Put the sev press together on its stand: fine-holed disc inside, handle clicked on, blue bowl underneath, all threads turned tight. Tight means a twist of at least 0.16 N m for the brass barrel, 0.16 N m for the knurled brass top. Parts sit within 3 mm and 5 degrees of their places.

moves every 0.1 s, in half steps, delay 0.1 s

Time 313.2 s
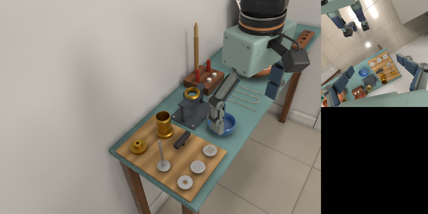C543 R530593337500600501417500444138e607517296

hold
B504499503
B513496510
B525491519
B537487528
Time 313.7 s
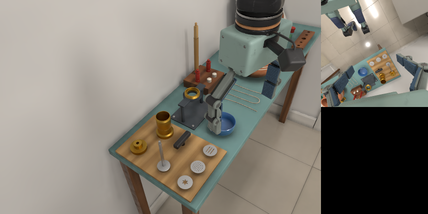C543 R528593338500600501418501443138e606517297

B548485535
B556483541
B559482544
B558482543
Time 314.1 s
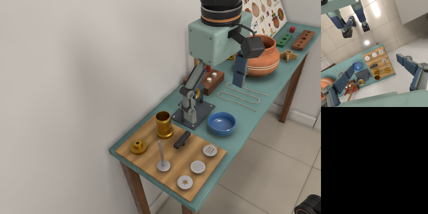C543 R515593349500600501425501434138e598517315

B556483542
B552484539
B544486533
B533490525
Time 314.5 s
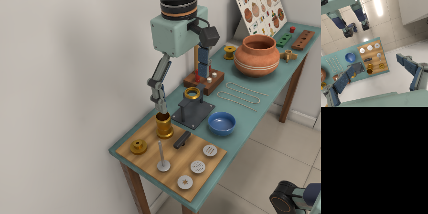C543 R499593358500600501434501425138e586517335

B521493516
B509497507
hold
hold
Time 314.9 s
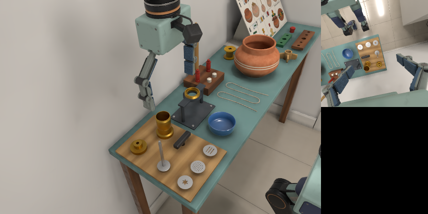C543 R494593360500600500437501422138e579517343

hold
hold
hold
R506524501500498500460
R513552504500494500460
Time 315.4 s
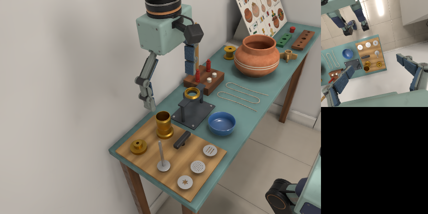C543 R494593360500600501437500422138e580517343

R519580507500486500460
R524598508500476500460
R526614508500468500460
R528620507500462500460
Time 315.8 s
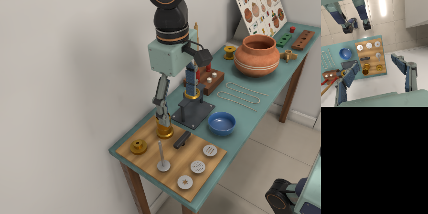C543 R498609361500600500446501416105e580516343

R528624509500460500470
R528624509500460502500
R526622508500460502500
R524620508500460500500
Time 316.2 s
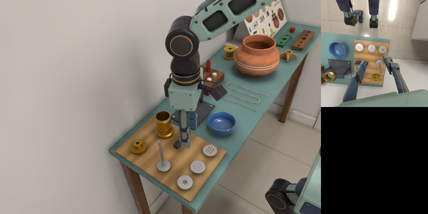C543 R504636363500600500473500404060e575518346

R519612507502466500500
R515600505502474502500
R509574503500486502500
R504550501500494500500
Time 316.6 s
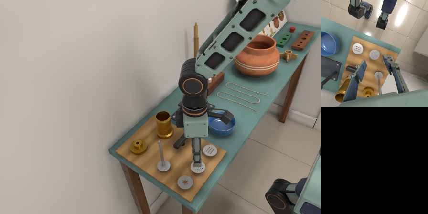C543 R508661364500600501498501400060e563524353

R502526500
hold
hold
hold
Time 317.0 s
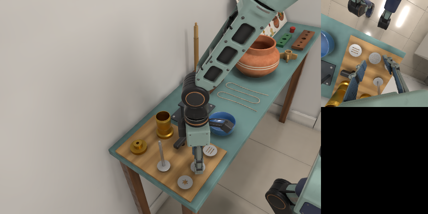C543 R509668364500600500501500400061e558526354

hold
R500514500
R500526498
R500530498
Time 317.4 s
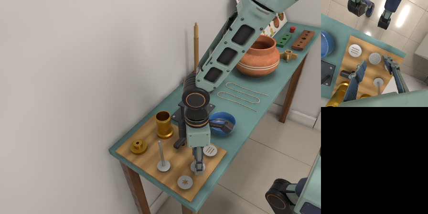C543 R509670364500600501501501400060e557527355

R500524498
R500512498
R500504500
R500500500
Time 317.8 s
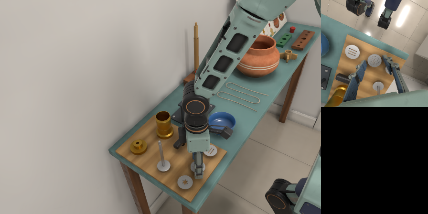C543 R509674364500600501501501400060e554529355

R500500500500500500480
hold
hold
hold
hold
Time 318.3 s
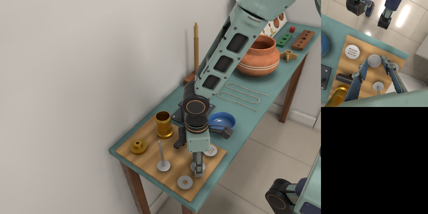C543 R509674364500600501501501400046e553529355

hold
R500500500500500500494
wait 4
R499482506500498500500
R501462516500494500500
R501452538500486500500
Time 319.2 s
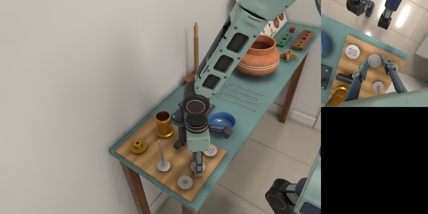C543 R508673364500600501502501400046e555529355

R501452563500480500500
R501448587498472500500
R503446601500468500500
R502450605500468500500
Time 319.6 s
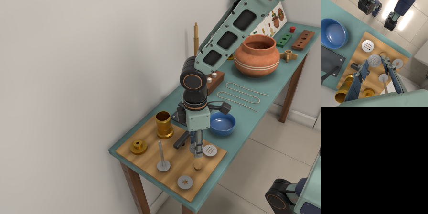C543 R509662377500600500517500401046e563525360

R502454605500468500500
R503456609502468500500
R503460611502468500500
R503468611502466498500
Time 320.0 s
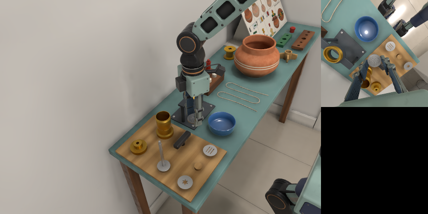C543 R509651400500600500540500408046e569525368

R503478611500466500500
R503488601500466500500
R505498584502470500500
R502510559502480502500
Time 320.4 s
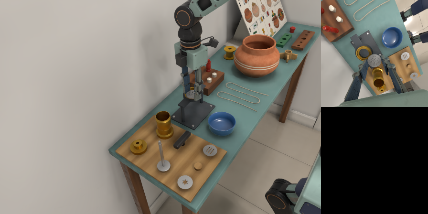C543 R510646424501600499562499422046e570530379

R500514536502486502500
R499510516
hold
R500500500
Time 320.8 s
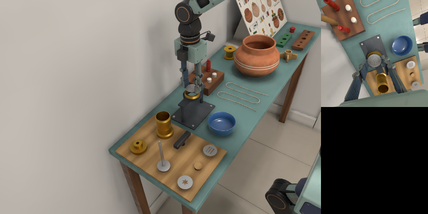C543 R511648433500600500570500429046e569534385

hold
hold
hold
R502512498
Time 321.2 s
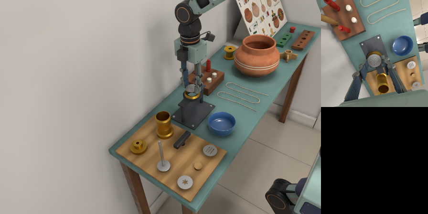C543 R511648433500600501570500429046e569534384

R501520496
R501516496
hold
hold
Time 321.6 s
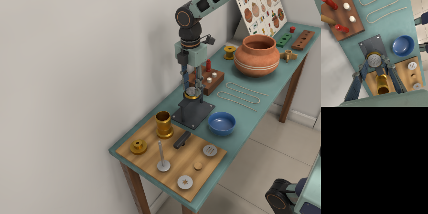C543 R511651432500600501570500429046e568535385

hold
hold
R498502502
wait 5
R502502500
hold
hold
hold
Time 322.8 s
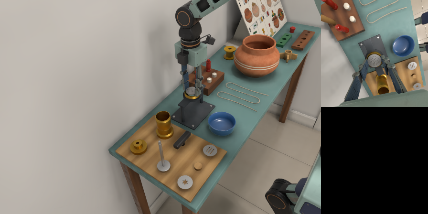C543 R511651433500600500570500429046e568535385

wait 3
R502504500500500500510
R502504500500500500507
hold
hold
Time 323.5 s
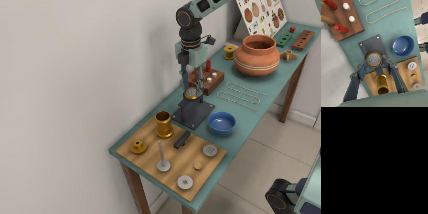C543 R511651432500600500570500429055e569535385

hold
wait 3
R488492492500492498500
R476482478500482498522
R456484459500470500500
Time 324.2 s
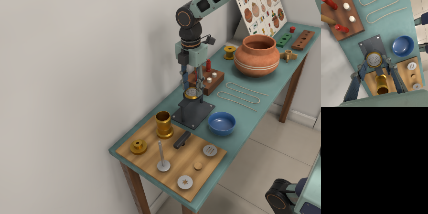C543 R510650432500600500572500430053e568535385

R442492445500458500500
R422500428500450500500
R415504421500446500500
R424506426500448500500
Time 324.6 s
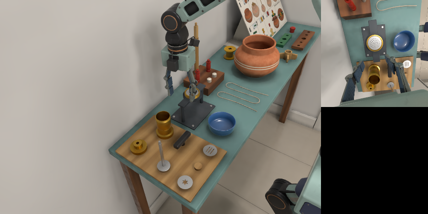C543 R498648420501600501589500454075e564535382

R437508440500456500500
R456512459498468502500
R473516476498480502500
R490512490
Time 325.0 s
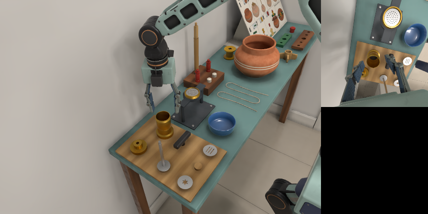C543 R484650407501600501599499486075e556539381

R497504496500498500500
hold
hold
R500522500
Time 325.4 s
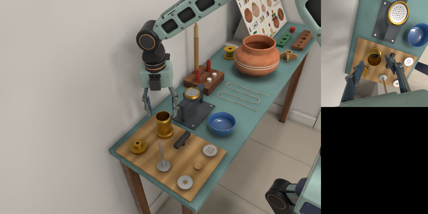C543 R482652406501600501600500490075e555540381

R500542498
R500548498
R500538500
R500522500
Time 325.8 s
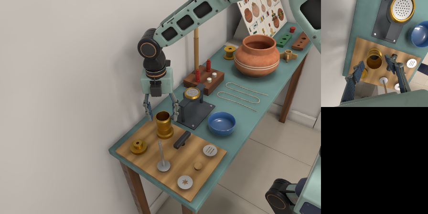C543 R482659405501600500600499490075e553542383

hold
hold
R500498500500500500470
hold
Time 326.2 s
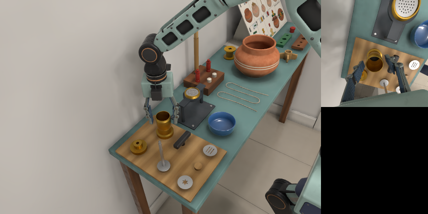C543 R482661405500600500600500490075e552544383

hold
hold
hold
hold
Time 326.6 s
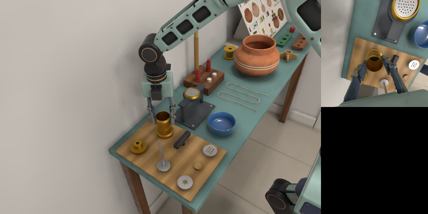C543 R482661405501600500600499490052e552544383

R500500500
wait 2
R500476500
R503448504500496500500
R512414510500484502500
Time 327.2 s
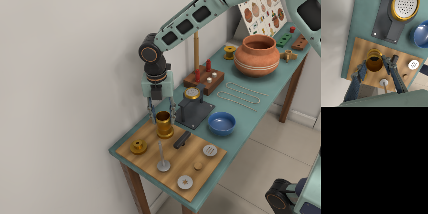C543 R482660405501600500600499490052e553543383

R524394520500474500500
R543394537500462500500
R558412553500452500500
R573438570500446500500
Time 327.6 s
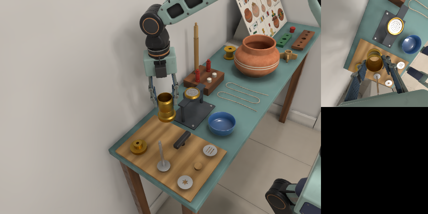C543 R487640410500600501600500509052e563535381

R581462579500446500500
R577484578500450498500
R562498564500456498500
R545510547500468500500
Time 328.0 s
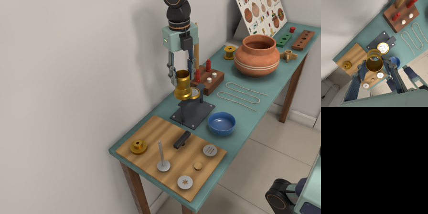C543 R504631426500600500588500547052e576532385

R529514527500480500500
R512508512
hold
hold
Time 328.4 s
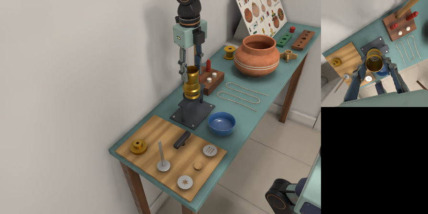C543 R511633433500600500579500561052e579533388

hold
hold
hold
R502496498
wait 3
